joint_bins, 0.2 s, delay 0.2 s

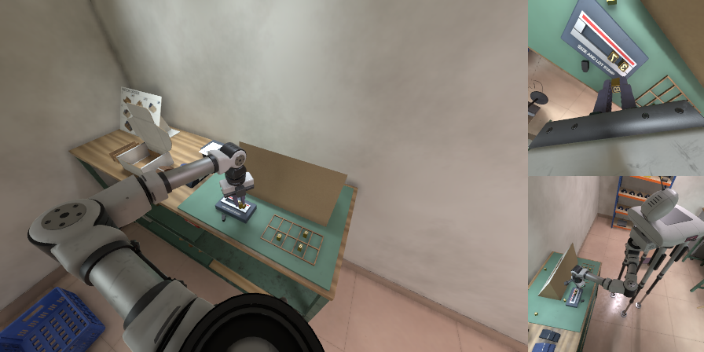R joints -57 96 95 112 86 83 -71, 702 16 931, 0 0 -100, 30 -95 0, 15. Torso joints 682. Base. Head -9 43. Camera 252 -12 1479, 72 -11 -68, -15 -99 0

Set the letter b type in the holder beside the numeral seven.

133 129 130 114 127 128 95 22 128 128 128 128 128 128
